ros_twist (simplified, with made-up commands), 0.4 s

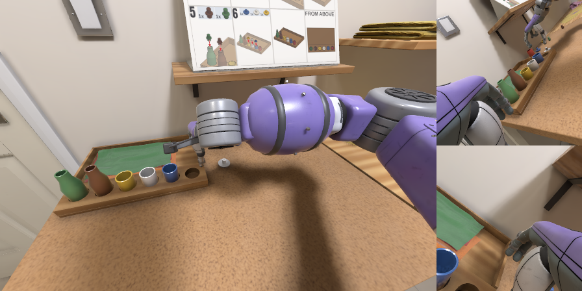R 572 -74 93, 25 0 -97, 97 1 25, 66, tips 15 6 124, 24 88 125, 7 87 125, -10 40 66. L 414 389 98, 24 -24 -94, -66 67 -35, 51, tips 15 -14 124, 21 -80 125, 4 -80 125, -13 -81 122. Base. Head -17 36. Camera 213 -26 375, 77 -24 -59, -29 -96 0

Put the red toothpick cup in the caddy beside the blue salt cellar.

right_twist: {linear: {x: 0.087, y: -0.119, z: -0.015}, angular: {x: 0.01, y: -0.27, z: -0.08}}
right_gripper: {position: 0.065}
right_thumb: {thumb_x: 0.000, thumb_y: 0.003, thumb_z: 0.000}
right_index: {index_x: 0.000, index_y: -0.003, index_z: 0.000}
right_middle: {middle_x: 0.000, middle_y: 0.000, middle_z: 0.000}
right_ring: {ring_x: 0.000, ring_y: 0.000, ring_z: 0.000}
left_twist: {linear: {x: 0.000, y: 0.000, z: 0.000}, angular: {x: 0.00, y: 0.00, z: 0.00}}
left_gripper: {position: 0.051}
left_thumb: {thumb_x: 0.000, thumb_y: 0.000, thumb_z: 0.000}
left_index: {index_x: 0.000, index_y: 0.000, index_z: 0.000}
left_middle: {middle_x: 0.000, middle_y: 0.000, middle_z: 0.000}
left_ring: {ring_x: 0.000, ring_y: 0.000, ring_z: 0.000}
cmd_vel: {linear: {x: 0.000, y: 0.000}, angular: {z: 0.000}}
head: {pan: 0.00, tilt: 0.00}
